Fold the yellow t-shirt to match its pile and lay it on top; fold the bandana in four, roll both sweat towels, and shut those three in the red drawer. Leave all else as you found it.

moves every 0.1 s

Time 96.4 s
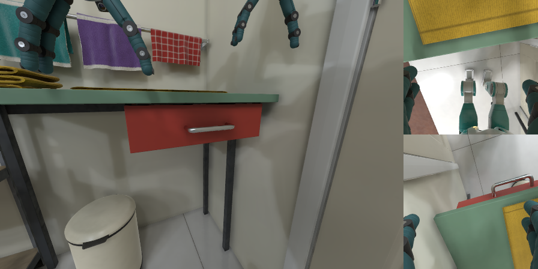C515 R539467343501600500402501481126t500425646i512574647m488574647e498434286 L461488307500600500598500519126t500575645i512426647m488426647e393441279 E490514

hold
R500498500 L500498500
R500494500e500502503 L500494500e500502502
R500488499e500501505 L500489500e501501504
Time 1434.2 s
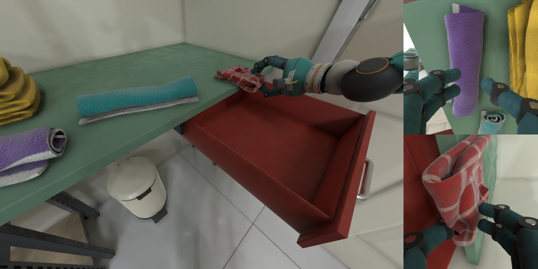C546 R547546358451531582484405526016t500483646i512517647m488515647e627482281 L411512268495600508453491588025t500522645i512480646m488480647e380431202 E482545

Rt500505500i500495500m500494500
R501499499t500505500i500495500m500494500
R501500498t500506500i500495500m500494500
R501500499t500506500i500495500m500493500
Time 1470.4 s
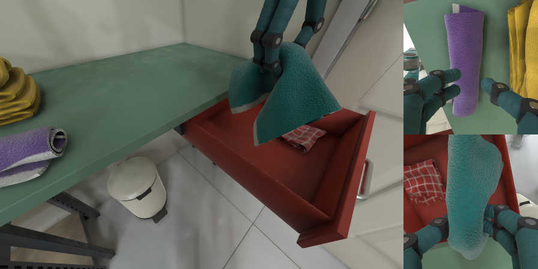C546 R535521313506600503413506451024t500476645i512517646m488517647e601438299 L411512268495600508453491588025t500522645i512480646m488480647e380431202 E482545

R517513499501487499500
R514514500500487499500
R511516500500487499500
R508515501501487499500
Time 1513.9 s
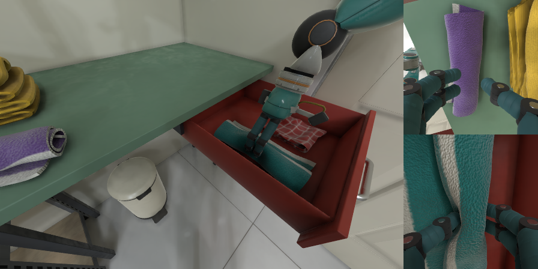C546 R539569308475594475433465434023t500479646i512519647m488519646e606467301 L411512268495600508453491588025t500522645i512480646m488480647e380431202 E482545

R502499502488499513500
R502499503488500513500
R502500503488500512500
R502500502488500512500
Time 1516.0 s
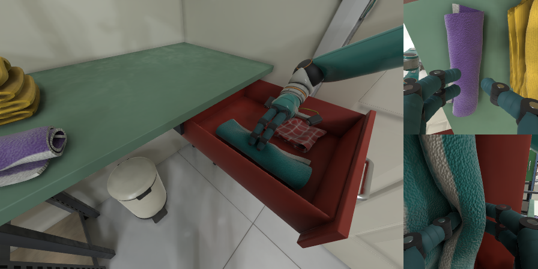C546 R539569308440552440463415463023t500479646i512519647m488519646e607493294 L411512268495600508453491588025t500522645i512480646m488480647e380431202 E482545

R494501493
R493500494500500501500
R493500493499500501500
R493500493
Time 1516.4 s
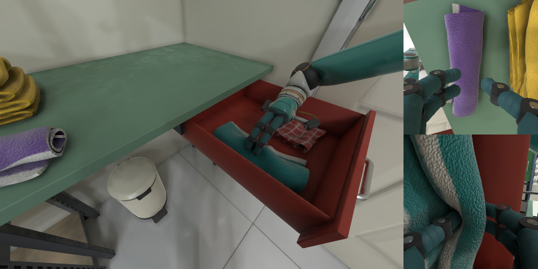C546 R536569305439551439464414464023t500479646i512519647m488519646e608495293 L411512268495600508453491588025t500522645i512480646m488480647e380431202 E482545

R493500493499500501500
R493500493
R493500493
R494500494500500501500
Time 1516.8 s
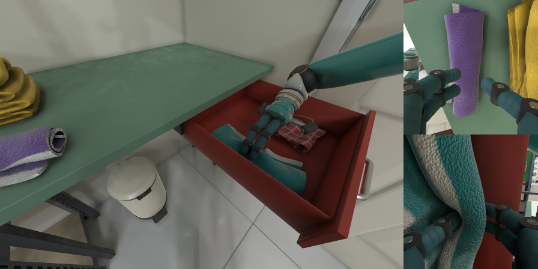C546 R533569302439550439465413465023t500479646i512519647m488519646e608495293 L411512268495600508453491588025t500522645i512480646m488480647e380431202 E482545

R494500494499500501500
R494500494
R494500494
R495500495
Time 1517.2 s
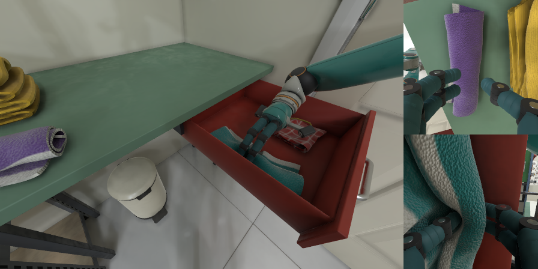C546 R530569300439549438465413465023t500479646i512519647m488519646e608496292 L411512268495600508453491588025t500522645i512480646m488480647e380431202 E482545

R497500497500500501500
hold
hold
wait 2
R504498504509500490500t500499500i500501500m500501501
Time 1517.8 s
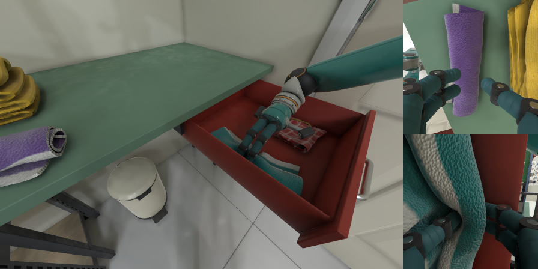C546 R530569299438549438466413465023t500479646i512519647m488519646e608496292 L411512268495600508453491588025t500522645i512480646m488480647e380431202 E482545

R508496507519500480500t500495500i500506500m500506501e512459509
R510497509524500476500t500490500i500511500m500511500e508452511
R511501508524500475500t500490500i500511500m500511500
R509503509525500475500
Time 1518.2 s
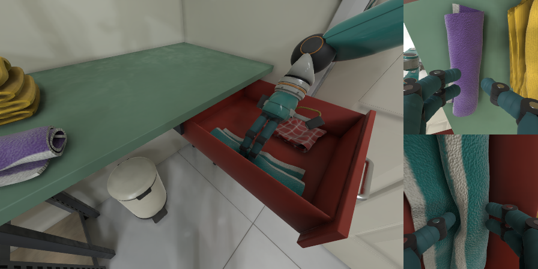C545 R534569303460582460442443442041t500470646i512528647m488528647e611479296 L411512268495600508453491588025t500522645i512480646m488480647e380431202 E482545

R507505508525500475500
R505502506522500479500
R503498504517501483500
R501497502512501488500
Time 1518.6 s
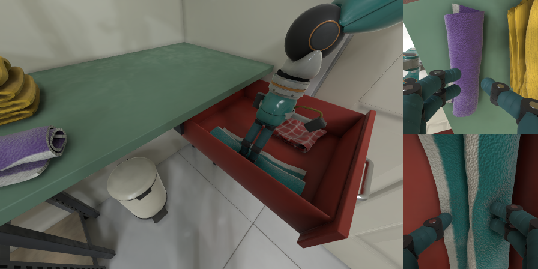C546 R537570306489599489430484430047t500467646i512532647m488532647e604470302 L411512268495600508453491588025t500522645i512480646m488480647e380431202 E482545

R500497501508500492500
R500498500505500495500
R500499500503500497500
hold
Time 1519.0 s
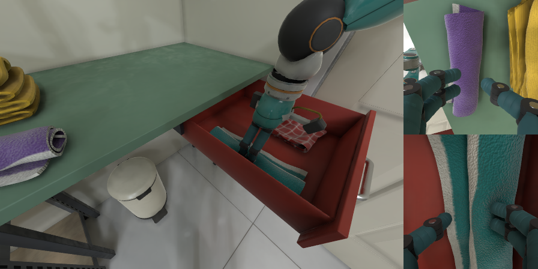C546 R537569307497600498429497429048t500467646i512532647m488532647e601470303 L411512268495600508453491588025t500522645i512480646m488480647e380431202 E482545

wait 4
R500501499
hold
Rm500501499
hold
hold
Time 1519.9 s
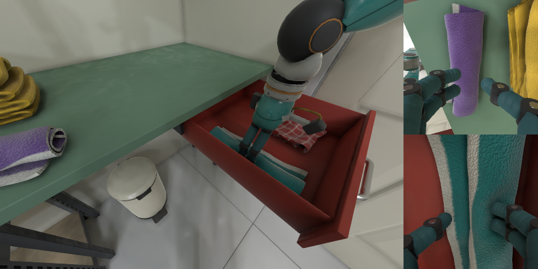C546 R537569306498600498430497429048t500467646i512532647m488532646e601470303 L411512268495600508453491588025t500522645i512480646m488480647e380431202 E482545

R501500501501500499500i500501499
R502501503502500498500
R504500504503500497500m500500501e495497502
R505500505504500496500
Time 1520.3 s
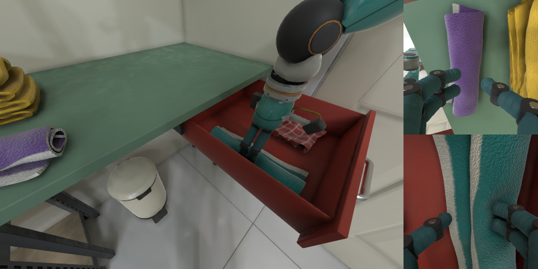C546 R538569308501600501430501429049t500467646i512533646m488533646e600469304 L411512268495600508453491588025t500522645i512480646m488480647e380431202 E482545

R505499506504500496500
R506499506503500497500i500499501
R507500507502500498500m500499500
R507501506i500498501
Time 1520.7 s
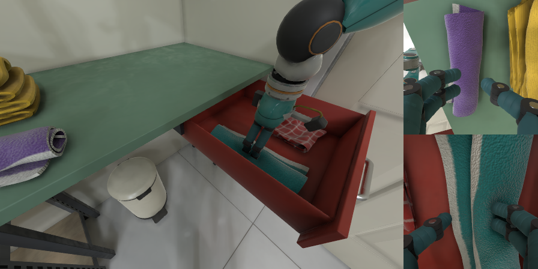C546 R541569310505600505430507429049t500467646i512533647m488533647e599468304 L411512268495600508453491588025t500522645i512480646m488480647e380431202 E482545

R507501506m500498500
R507500506
R506500506
R505501506
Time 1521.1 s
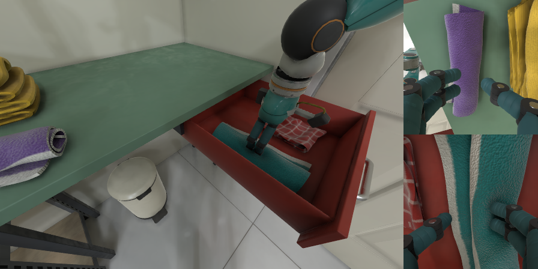C545 R543568313505600505430507429047t500467646i512532647m488532647e601468303 L411512268495600508453491588025t500522645i512480646m488480647e380431202 E482545

R504501504
hold
hold
hold
R501500502
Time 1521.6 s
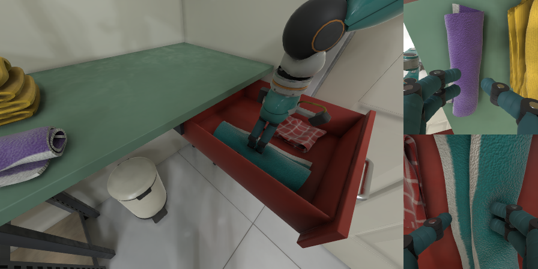C546 R544569314505600505430507429047t500467646i512532647m488532647e602467303 L411512268495600508453491588025t500522645i512480646m488480647e380431202 E482545

R503500503
R504501505i500500499
R505500505
R504497503502500498500m500501500
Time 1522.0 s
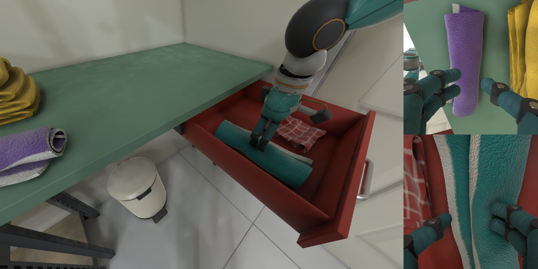C546 R546568315505600505430507429047t500467646i512532646m488532647e603467302 L411512268495600508453491588025t500522645i512480646m488480647e380431202 E482545

R501493502503500497500m500501500
hold
R500498500
Ri500500501
hold
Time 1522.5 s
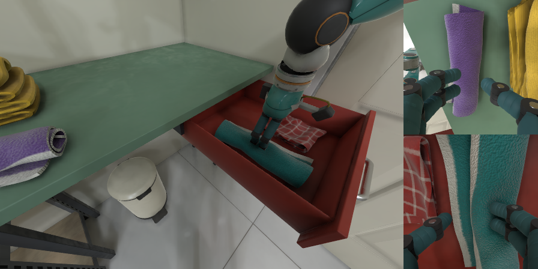C546 R546567316507599507430510429048t500467646i512532646m488532647e603466302 L411512268495600508453491588025t500522645i512480646m488480647e380431202 E482545

hold
R501494501502500498500t500496500i500504500m500503500
R501488502505500495500t500487500i500512500m500512500
R500487500507500493500t500486500i500514500m500513500
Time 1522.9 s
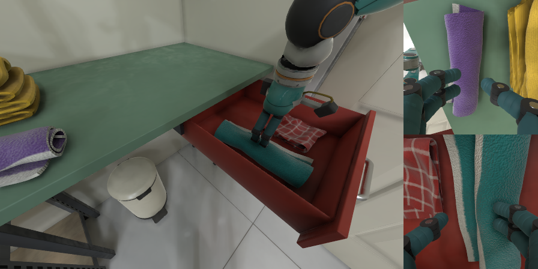C546 R546563316512599512431517430062t500460646i512539647m488539647e602465303 L411512268495600508453491588025t500522645i512480646m488480647e380431202 E482545

R497489496507500492500i500510500
R493490494508500492500
R491492492508500492500
R490495490508500492500
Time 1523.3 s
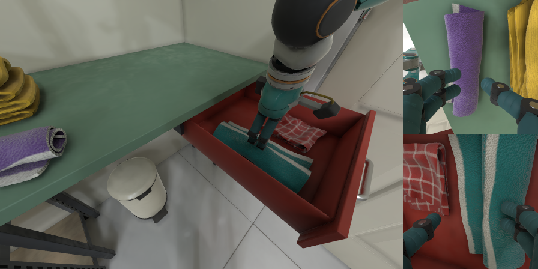C546 R544559313523594523434533433076t500453646i512546647m488545647e595465306 L411512268495600508453491588025t500522645i512480646m488480647e380431202 E482545

R489497489508500492500
R488501489508500493500e467509509
R489504490507500493500
R492506492505500494500
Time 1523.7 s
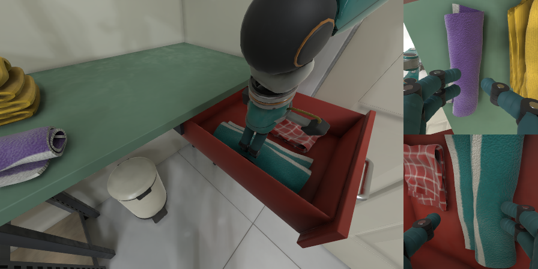C546 R539560309533588534438547437076t500453646i512546647m488546647e582469310 L411512268495600508453491588025t500522645i512480646m488480647e380431202 E482545

R495507494503500496500
R497505497
R499502499501500500500
hold
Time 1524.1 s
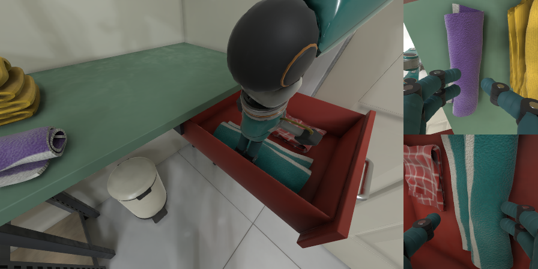C546 R538561308535586536439550439076t500453646i512546647m488546647e577472310 L411512268495600508453491588025t500522645i512480646m488480647e380431202 E482545

hold
R499505499498500501500
R498511498497500502500
R499513499497500503500
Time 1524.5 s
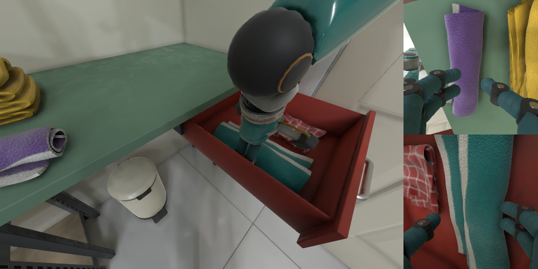C546 R538565307533588533438547437076t500453646i512546647m488546647e577473310 L411512268495600508453491588025t500522645i512480646m488480647e380431202 E482545

R500512500
R501510500499501501500
R500508500
R500504501
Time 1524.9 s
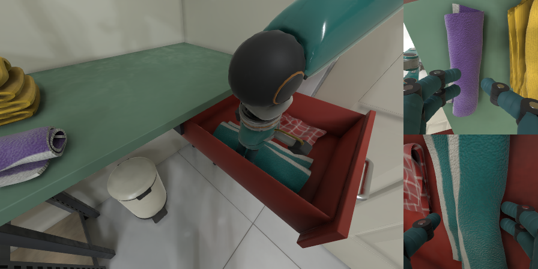C546 R538569307532589532437545437076t500453646i512546647m488546647e578476309 L411512268495600508453491588025t500522645i512480646m488480647e380431202 E482545

hold
R500500500
hold
Rt500504500i500496500m500496500
R498501498501500499500t500512500i500489500m500488500
R497502497i500488500m500488500
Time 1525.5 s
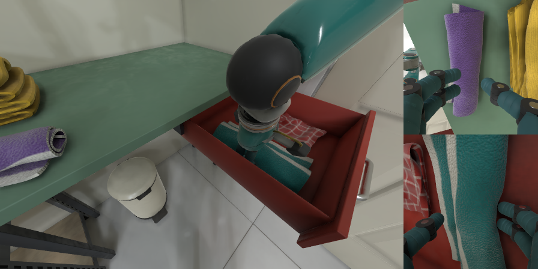C546 R537569307533589533437546438062t500460646i512539647m488539647e577476309 L411512268495600508453491588025t500522645i512480646m488480647e380431202 E482545

R497502497502500499500t500511500i500488500m500488500
R498502498502500498500t500512500i500488500m500488500
R499501499502500497500t500504499i500497499m500497499
R500501500503500497500t500503500i500497500m500497500
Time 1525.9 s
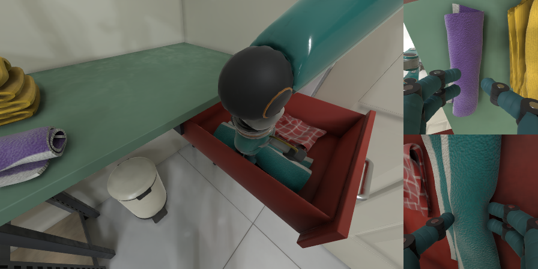C546 R537569306536586535439550439042t500470646i512529647m488529646e574478310 L411512268495600508453491588025t500522645i512480646m488480647e380431202 E482545

R500501500503500498500t500503499i500497499m500498499
R501501501502500498500t500509498i500493499m500494499
R501501501501500498500t500513497i500490498m500491498
R502502502501500498500t500512497i500491498m500491498
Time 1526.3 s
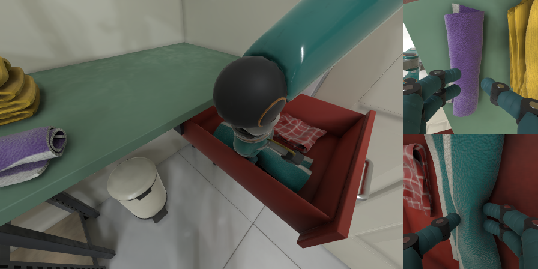C546 R537570307538584538440554441024t500480643i512521645m488522645e572479310 L411512268495600508453491588025t500522645i512480646m488480647e380431202 E482545

R502502502m500493499
R502502502t500502500i500497500
R502501502t500499501i500499501m500499501
R502501502t500498502i500500501m500501501
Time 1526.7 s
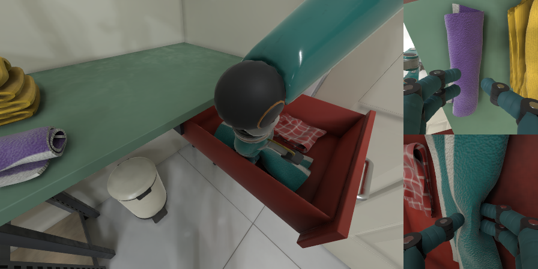C546 R538571308539584538441555441018t500483643i512518645m488518645e572479309 L411512268495600508453491588025t500522645i512480646m488480647e380431202 E482545

R502502502t500498502i500501501m500501501
R502502502t500498501
hold
hold
R500501500
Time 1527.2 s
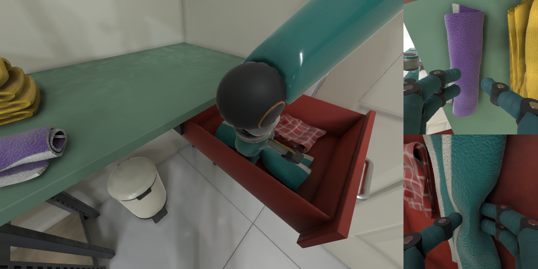C546 R539571308539584538441555441022t500481645i512519646m488519646e573480309 L411512268495600508453491588025t500522645i512480646m488480647e380431202 E482545

hold
Rt500499501m500501501
hold
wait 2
R501499500497500503500m500499500
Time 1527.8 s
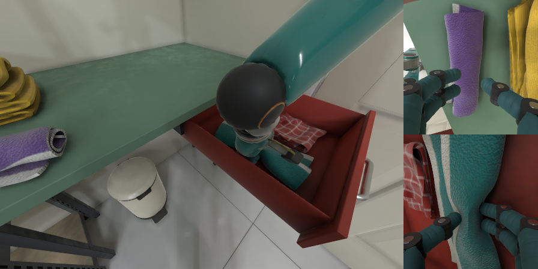C546 R539571308538584538440554440023t500480646i512519646m488520647e573480309 L411512268495600508453491588025t500522645i512480646m488480647e380431202 E482545

R501498501494500507500
R502497502492500508500
R502498501492499509500
R502498501491500509500
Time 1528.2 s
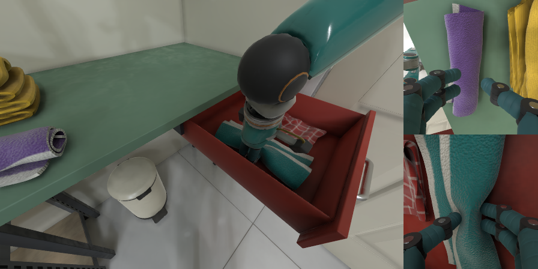C546 R539571309527592528435539435023t500480646i512519646m488520647e582476309 L411512268495600508453491588025t500522645i512480646m488480647e380431202 E482545

R502498501490500509500
R501498502490500510500
R502498502489500511500
R502498502489500511500
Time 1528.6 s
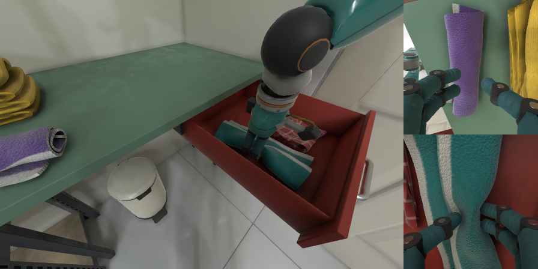C546 R540570309513598512430518430023t500480646i512519646m488520647e593471306 L411512268495600508453491588025t500522645i512480646m488480647e380431202 E482545

R502498502489500511500
R502498502488500512500
R503499502488500512500
R503499502488500512500
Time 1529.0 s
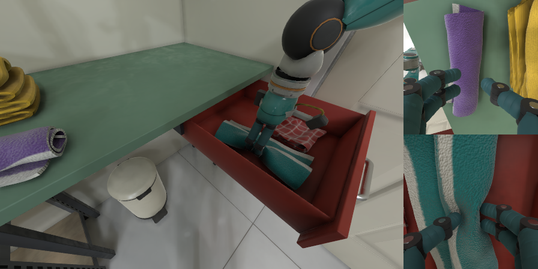C546 R540569310495600495430493429023t500480646i512519646m488520647e602469302 L411512268495600508453491588025t500522645i512480646m488480647e380431202 E482545

R502499501487500512500e515497492
R502499502487500513500
R502500502488500513500
R502500502488500512500
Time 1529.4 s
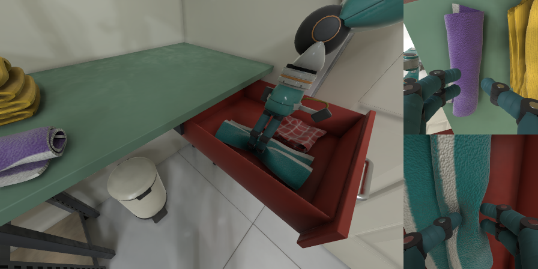C546 R541569310477594477433467433023t500480646i512519646m488520647e609469299 L411512268495600508453491588025t500522645i512480646m488480647e380431202 E482545

R501500502488500512500
R502500502488500512500
R502501502488499512500
R501501501488499512500
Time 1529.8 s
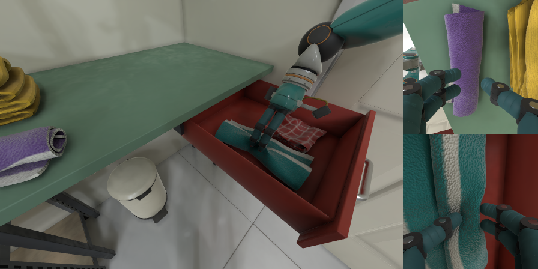C546 R541568311461583460441445441022t500480645i512519646m488520647e611476296 L411512268495600508453491588025t500522645i512480646m488480647e380431202 E482545

R501502501489500512500
R501502501489500512500
R501502501489500511500e494518500
R501501501490500511500
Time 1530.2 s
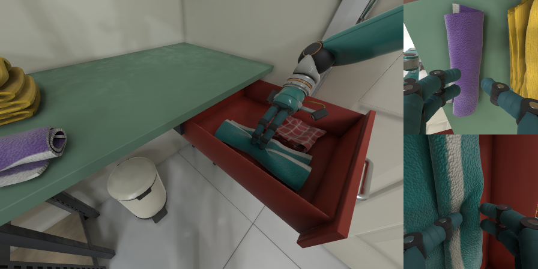C546 R541568311448568448452426452022t500481645i512519646m488520647e610484295 L411512268495600508453491588025t500522645i512480646m488480647e380431202 E482545

R501501501490500510500
R501502501491500509500
R501503501491500509500t500492500i500506500m500506500
R501502501492500508500t500491500e489524497
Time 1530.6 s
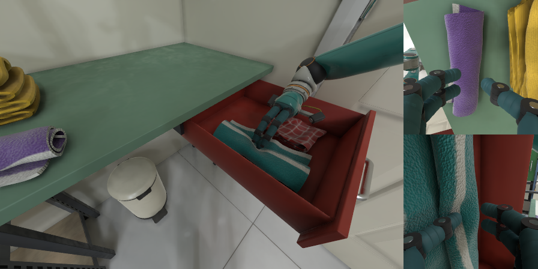C546 R542568311439552440464414463026t500479645i512522646m488522647e607492295 L411512268495600508453491588025t500522645i512480646m488480647e380431202 E482545

R500502501493500507500t500490500
R500502500496500504500t500491501m500502500
Rt500491502
R500502500
Rt500491502
R500501500
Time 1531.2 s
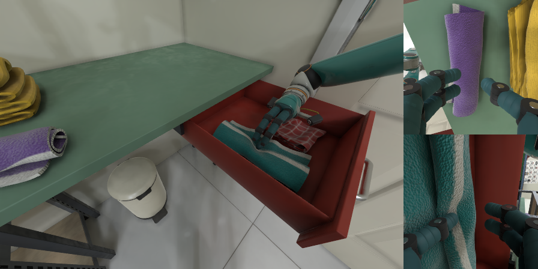C545 R542569312436545437468411468033t500476644i512525646m488525647e604498294 L411513268495600508453491588025t500522645i512480646m488480647e380431202 E482545

R501497501502499497500t500491502
R502492502504499495500
R502487502507500492500t500492502
R502485501509501491500
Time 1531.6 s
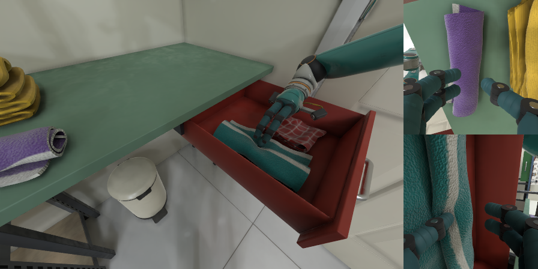C546 R542565312440553440463415463040t500469646i512525646m488525647e608492294 L411512268495600508453491588025t500522645i512480646m488480647e380431202 E482545

R501490500506500495500t500499501
R501496500t500505500
R500500500t500507499
hold
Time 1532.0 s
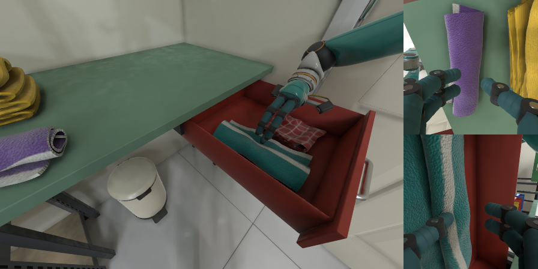C546 R543563312443559443459419458037t500471646i512525646m488525647e611488294 L411512268495600508453491588025t500522645i512480646m488480647e380431202 E482545

hold
R500497500505502494500t500497500i500504501m500504500
R501494500510503489500t500488500i500513501m500513500
R502491500511503487500t500480500i500520500m500520500
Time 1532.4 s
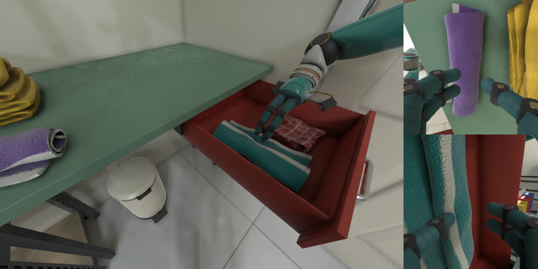C546 R543562313446567449452426454044t500469646i512530647m488530647e614483293 L411512268495600508453491588025t500522645i512480646m488480647e380431202 E482545

R502493500511503487500t500475500i500525500m500525500
R501494501511504488500t500474499i500526499m500526499
R501495501511504488500t500477500i500521500m500522500
R501496501509506489500t500486500i500515500m500515500
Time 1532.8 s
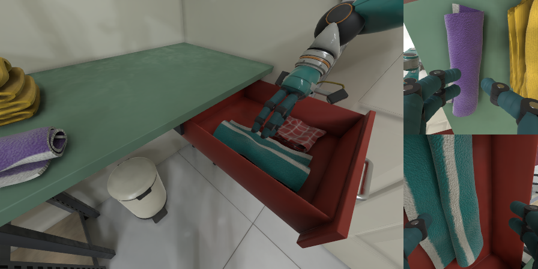C546 R544559313458583464437445446105t500438646i512560647m488560647e617473292 L411512268495600508453491588025t500522645i512480646m488480647e380431202 E482545

R502498501506510490500t500491500i500510500m500510500
R502499501504512490500t500495499i500505499
R502499502504513491500
R502499501504514491500
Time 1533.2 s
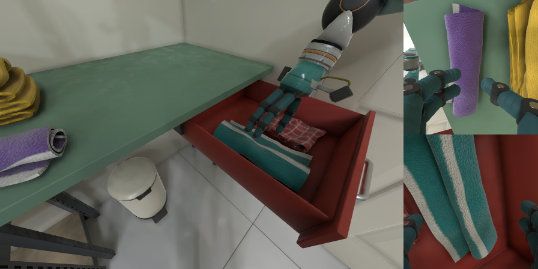C546 R545559314466591477421459454124t500429646i512569647m488570647e618468292 L411512268495600508453491588025t500522645i512480646m488480647e380431202 E482545

R502499502504515491500
R502499502503515491500
R501499502503514491500
R502500502503514491500t500501500
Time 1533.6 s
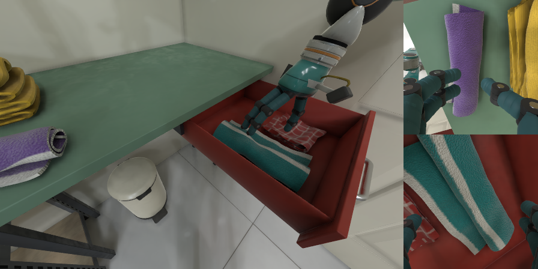C546 R546558315475596489408473471125t500428645i512570646m488570647e618465292 L411512268495600508453491588025t500522645i512480646m488480647e380431202 E482545

R502500502504514491500
R502499502504514491500e493495506
R502499502503515492500
R502500503502515493500
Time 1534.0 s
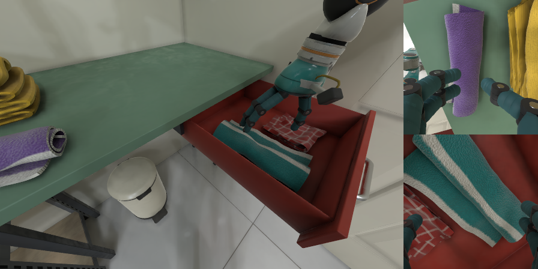C546 R547558316487599498401486491123t500429645i512570646m488570647e615463295 L411512268495600507453491588025t500522645i512480646m488480647e380431202 E482545

R503501503500516495500
R503502503499516496500
R503503504499517497500
R503503504500517498500
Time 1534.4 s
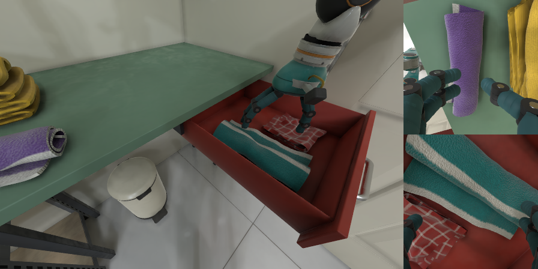C546 R548559318493600500401493516123t500429645i512570646m488570647e614464296 L411512268495600508453491588025t500522645i512480646m488480647e380431202 E482545

R503504504500517498500
R503504503499516497500
R503504503499516497500
R503505504499517498500
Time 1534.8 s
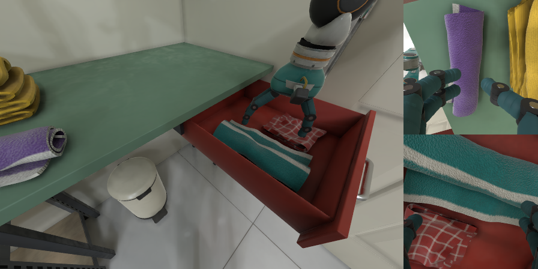C546 R549560319497600501408497540123t500429645i512570646m488570647e613466297 L411512268495600508453491588025t500522645i512480646m488480647e380431202 E482545

R503505504499517498500
R503506503500517498500e495501503
R503508503500516498500
R503512504500516499500
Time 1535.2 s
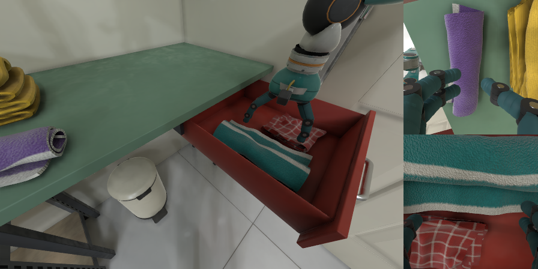C546 R551563321500600500421500562123t500429645i512570646m488570647e611467298 L411512268495600508453491588025t500522645i512480646m488480647e380431202 E482545

R504515504500516500500
R503509503500510500500
hold
hold
